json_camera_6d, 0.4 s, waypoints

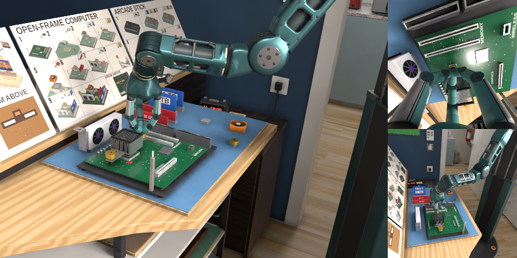R -140 -5 1142, -9 91 42, 30 42 -86, 0, tips 0 -6 152, 6 3 152, -6 4 151. Base. Camera 563, 7 -91 -41
{"arm": {"position": [-0.140, -0.005, 1.142], "rotation": [0.950, -0.048, 0.309, 0.299, 0.422, -0.856], "gripper": 0.000, "thumb": [0.000, -0.006, 0.152], "index": [0.006, 0.003, 0.152], "middle": [-0.006, 0.004, 0.151]}, "base": [0.000, 0.000, 0.000]}

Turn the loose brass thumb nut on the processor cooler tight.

{"arm": {"position": [-0.141, 0.009, 1.146], "rotation": [0.832, 0.285, -0.476, -0.550, 0.308, -0.776], "gripper": 0.013, "thumb": [0.000, 0.012, 0.143], "index": [-0.016, -0.010, 0.138], "middle": [0.013, -0.007, 0.138]}, "base": [0.000, 0.000, 0.001]}
